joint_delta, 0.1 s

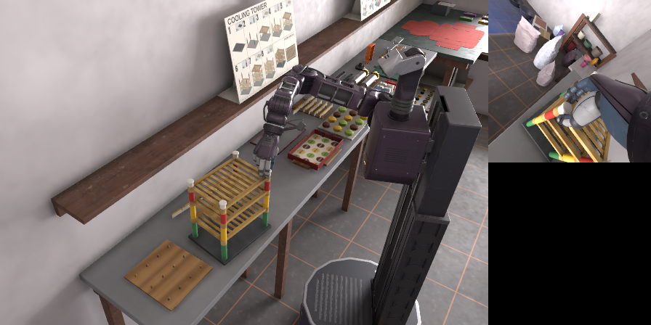R joints 103 8 -86 93 96 -59 13, 429 177 258, 0 0 -100, 25 97 0, 30, tips 13 18 105, 20 61 105, 5 61 105, -8 33 54, -18 33 49. Torso joints 640. Base. Camera 304 1209 1090, 15 -78 -61, -98 -20 1

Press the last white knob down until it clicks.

R509498508497509491501499t500500500i500501500m500500500r500500501l500500500 B500500500
